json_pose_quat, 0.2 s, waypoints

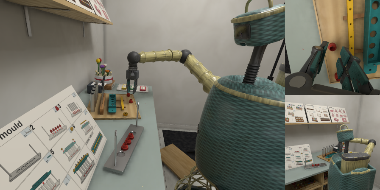R 677 -241 112, 0 1 -100, 100 8 0, 32. Base. Camera 282 745 474, 28 -89 -35, -94 -33 8
{"arm": {"position": [0.677, -0.241, 0.112], "rotation": [0.002, -0.677, -0.736, -0.004], "gripper": 0.032}, "base": [0.000, 0.000, 0.000]}

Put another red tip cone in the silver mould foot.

{"arm": {"position": [0.680, -0.251, 0.098], "rotation": [-0.001, -0.676, -0.737, -0.002]}}
